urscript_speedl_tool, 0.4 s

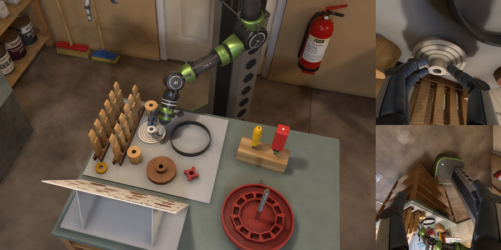R -395 1002 1431, 29 95 -11, 67 -12 73, 126, tips 0 -75 146, 12 74 147, -12 74 147. L -141 1196 886, -46 89 -3, 20 7 -98, 35, tips 0 25 145, 12 -27 146, -12 -26 147. Base. Camera 1233, 0 80 60, 100 0 0

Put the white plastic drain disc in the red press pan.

speedl(in_tool([0.001, 0.001, 0.000, 0.00, 0.00, 0.00]), a=5) # right
rq_move(0) # right
set_thumb([0.000, 0.000, 0.000]) # right
set_index([0.000, 0.000, 0.000]) # right
set_middle([0.000, 0.000, 0.000]) # right
speedl(in_tool([0.000, -0.001, -0.001, 0.00, 0.00, 0.00]), a=5) # left
rq_move(223) # left
set_thumb([0.000, -0.018, -0.007]) # left
set_index([0.000, 0.004, -0.004]) # left
set_middle([0.000, 0.011, -0.005]) # left
set_base([0.000, 0.000, 0.000])
